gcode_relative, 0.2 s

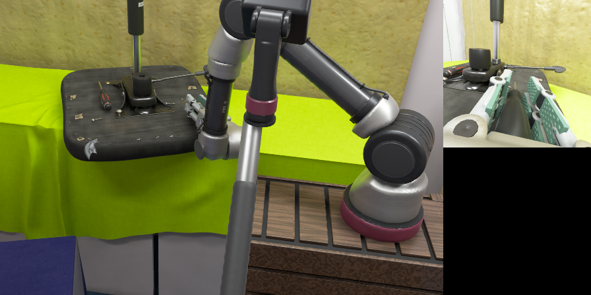R 662 415 123, 82 57 -2, 56 -80 -21, 28. Camera -688 214 830, 84 7 -53, 12 -99 6

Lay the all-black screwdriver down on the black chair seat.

G91 G1 X1.1 Y-0.6 Z-6.9 A-0.5 B0.2 C-0.4 S19.4
